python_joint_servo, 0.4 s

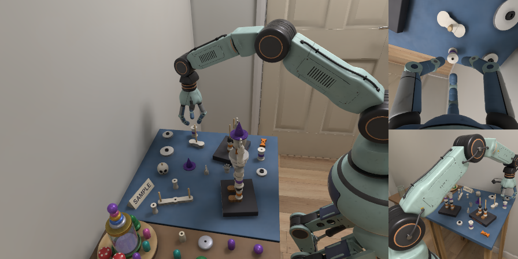R joints 17 44 63 3 64 -7, 587 -184 887, 0 0 -100, 98 -19 0, 38, tips 0 -27 147, 23 14 147, -23 14 147. Torso joints 225. Base. Camera 303 760 1549, 23 -78 -59, -97 -23 -8
arm.servo_j([0.297, 0.773, 1.097, 0.060, 1.113, -0.124])
arm.gripper.move(0.038)
arm.move_thumb(0.000, -0.027, 0.147)
arm.move_index(0.023, 0.014, 0.147)
arm.move_middle(-0.023, 0.014, 0.147)
torso.move(0.225)
base.move(0.000, 0.000, 0.000)

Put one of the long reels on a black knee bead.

arm.servo_j([0.297, 0.782, 1.105, 0.060, 1.093, -0.125])
